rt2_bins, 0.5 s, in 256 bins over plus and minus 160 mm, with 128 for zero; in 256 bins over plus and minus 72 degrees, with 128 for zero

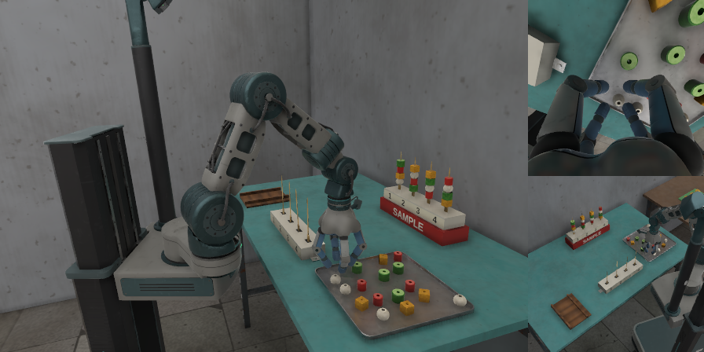R 452 43 57, 0 0 -100, 12 -99 0, 40, tips 0 -29 158, 30 0 157, 0 30 157, -29 0 158. Base. Camera 354 -828 574, -10 95 -29, 99 9 -6

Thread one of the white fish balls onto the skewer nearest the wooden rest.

0 125 122 128 128 128 175 192 128 128 128 128 128 128 128 128 128 128 128 128 128 128 128
